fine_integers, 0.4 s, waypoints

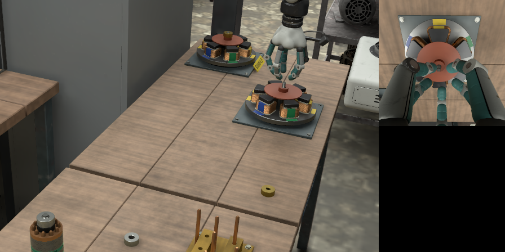R 359 -130 1005, 0 0 -100, 81 58 0, 41, tips 0 -29 146, 26 -9 146, 16 23 146, -17 23 146, -27 -9 146. Base. Camera 129 1565 1707, 26 -84 -47, -94 -32 6
35865,-12951,100476,-14363,-27923,28,4081,0,-2876,14614,2647,-887,14561,1620,2313,14593,-1657,2285,14577,-2690,-881,14580,0,0,0

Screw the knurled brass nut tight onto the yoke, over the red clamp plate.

37919,1260,101004,-13511,-28355,3,4545,0,-3050,14676,2832,-923,14606,1785,2448,14630,-1733,2449,14651,-2882,-935,14646,3,-2,0
